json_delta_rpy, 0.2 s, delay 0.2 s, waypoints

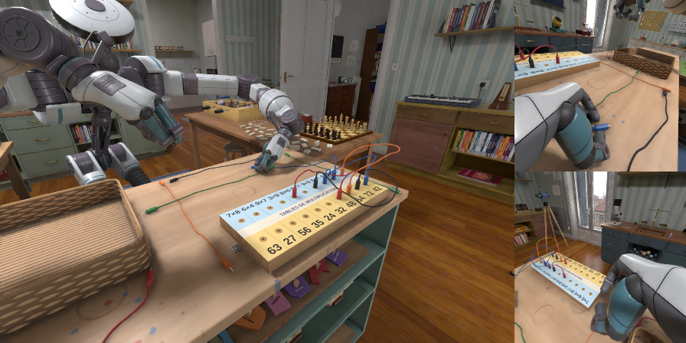R 765 -192 228, 0 48 -88, 100 0 0, 11, tips 24 36 133, 26 81 135, 9 54 93. L 694 219 0, -53 -37 -77, -59 80 2, 11, tips 24 -36 133, 26 -81 135, 9 -54 93. Camera 1193 -467 372, -53 74 -41, 82 58 -2

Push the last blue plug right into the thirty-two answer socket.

{"right": {"position": {"x": 0.5, "y": 0.6, "z": 0.2}, "rotation": {"roll": -0.6, "pitch": 0.1, "yaw": 0.1}, "grip": 0.10, "thumb": {"thumb_x": 0.0, "thumb_y": -0.8, "thumb_z": 0.0}, "index": {"index_x": -0.1, "index_y": -0.1, "index_z": 0.0}, "middle": {"middle_x": 0.0, "middle_y": 0.0, "middle_z": 0.1}}, "left": {"position": {"x": 0.1, "y": 0.2, "z": -0.9}, "rotation": {"roll": 0.4, "pitch": 0.7, "yaw": -0.5}, "grip": 0.05, "thumb": {"thumb_x": 0.0, "thumb_y": -4.0, "thumb_z": 0.0}, "index": {"index_x": 1.0, "index_y": 5.0, "index_z": 0.0}, "middle": {"middle_x": 0.1, "middle_y": -0.4, "middle_z": 0.3}}}
